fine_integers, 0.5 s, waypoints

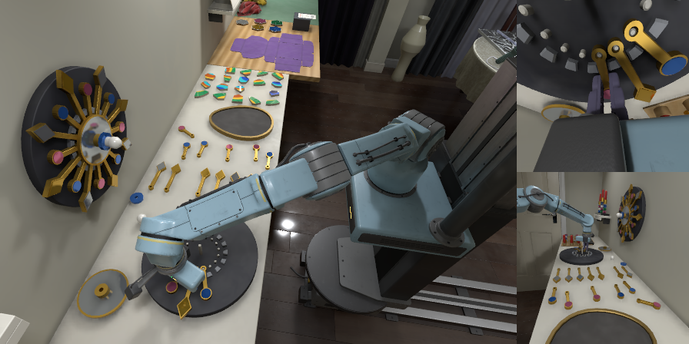R 629 410 834, 0 0 -100, -92 40 -1, 9. Base. Camera 435 662 1514, 5 -68 -73, -99 -14 6
62882,41025,83352,-17218,26249,-74,858,0,0,0

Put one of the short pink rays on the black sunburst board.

62859,41034,83107,-17218,26249,-62,2357,27,1,0
